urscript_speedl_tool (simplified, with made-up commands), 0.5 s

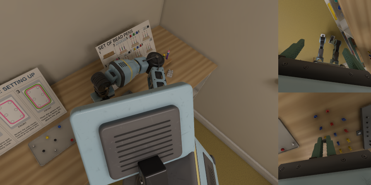R -122 859 476, -1 100 0, 82 1 57, 11. L -127 697 -63, 0 100 0, 5 0 100, 110. Base. Camera 1741, 7 83 55, 100 -8 0

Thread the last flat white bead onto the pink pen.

right: speedl(in_tool([0.057, 0.224, -0.040, 0.00, 0.00, 0.42]), a=5)
right: rq_move(254)
left: speedl(in_tool([0.000, 0.000, 0.000, 0.00, 0.00, 0.00]), a=5)
left: rq_move(0)
set_base([0.000, 0.000, 0.000])
